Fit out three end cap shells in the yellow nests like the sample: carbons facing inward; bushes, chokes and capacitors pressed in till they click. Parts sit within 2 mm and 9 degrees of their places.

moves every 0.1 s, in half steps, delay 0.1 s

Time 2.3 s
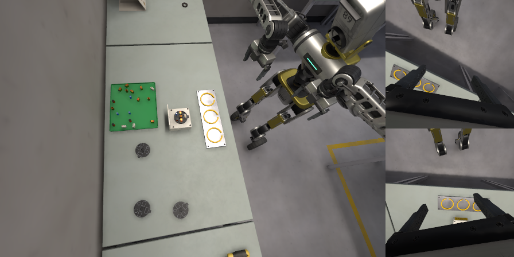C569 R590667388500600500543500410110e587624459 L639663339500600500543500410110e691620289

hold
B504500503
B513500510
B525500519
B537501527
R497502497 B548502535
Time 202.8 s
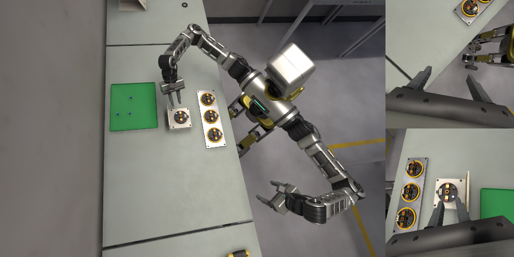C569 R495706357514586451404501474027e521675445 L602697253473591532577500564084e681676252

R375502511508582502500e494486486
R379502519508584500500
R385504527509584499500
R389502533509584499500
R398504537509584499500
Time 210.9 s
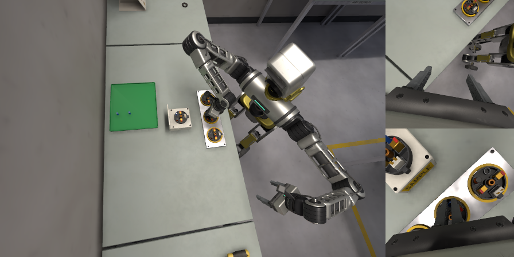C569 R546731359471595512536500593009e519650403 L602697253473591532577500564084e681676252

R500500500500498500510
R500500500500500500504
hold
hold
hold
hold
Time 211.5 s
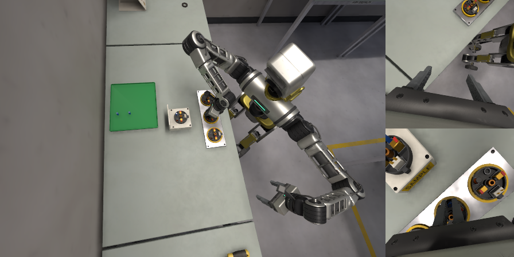C569 R546731359471595511536500593013e519650404 L602697253473591532577500564084e681676252

R500484500
R498464499
R484438499501496503500
R465418499501494503514e516478555
R436418497503488505500
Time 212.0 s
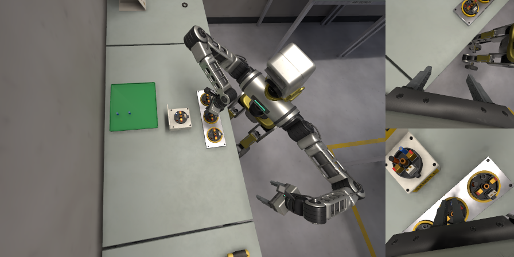C569 R542718359470595510534500594018e521647412 L602697253473591532577500564084e681676252

R409430495502482507500
R390448495503480509500
R382466495503480511500
R377482493503478511500
R375494492502476513500e492528525
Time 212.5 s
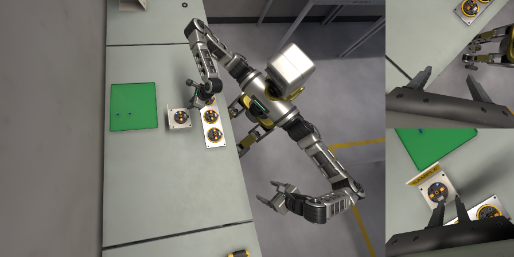C569 R512705358461592506515500599027e520653425 L602697253473591532577500564084e681676252

R375500492500476513500e495524524
R375500492500476513500
R375502492500476513500
R375502492498476512500
R375502492498476514500
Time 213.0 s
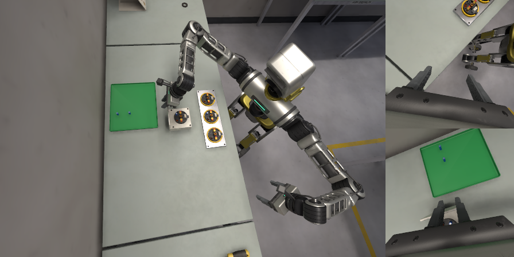C569 R478705356452588496492500600027e518660429 L602697253473591532577500564084e681676252

R375502492498476514500e490516491
R375504491498476512500e490512484
R375508491496476511500e486518477
R377522491496478513500e482526469
R382536490496478513500e480534462
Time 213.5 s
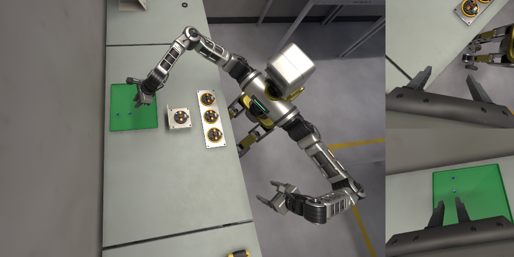C569 R444707355446582483471500596027e514665424 L602697253473591532577500564084e681676252

R392554491496478511500e480538456
R408568492495482509500
R435572494498488508500
R462568494498492506500
R483552495
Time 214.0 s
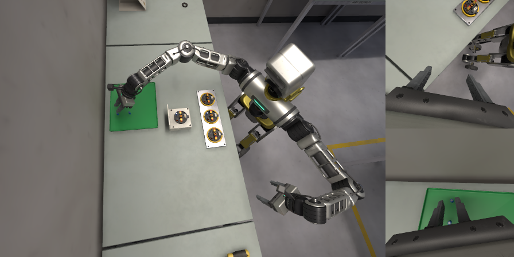C569 R422724354443578474458500591027e510676413 L602697253473591532577500564084e681676252

R495534496
R499516497
hold
hold
hold
R497510497
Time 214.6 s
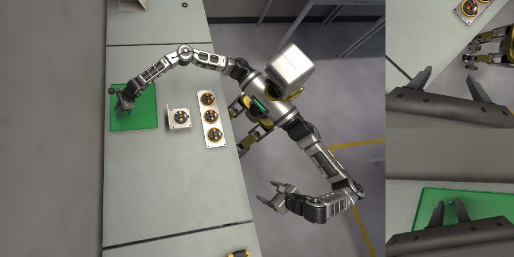C569 R421729354443578473457500590027e509679413 L602697253473591532577500564084e681676252

R493520496
R491522495
R491516495
R495512496
hold
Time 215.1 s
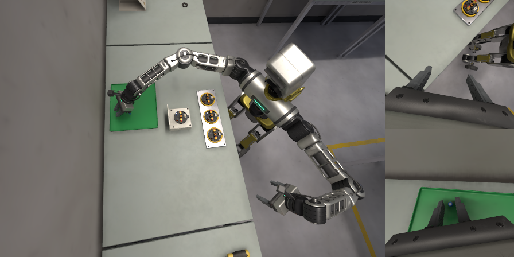C569 R419733353443578473457500590027e509682409 L602697253473591532577500564084e681676252

R500502500
R500500500500500500473
hold
R500500500
hold
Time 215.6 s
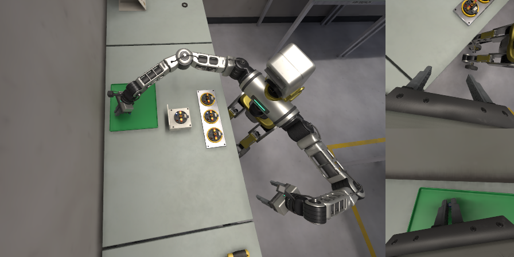C569 R419733352443578473457500590009e509682409 L602697253473591532577500564084e681676252

hold
hold
R500486500
R502466501500498500500
R513438504500490500500
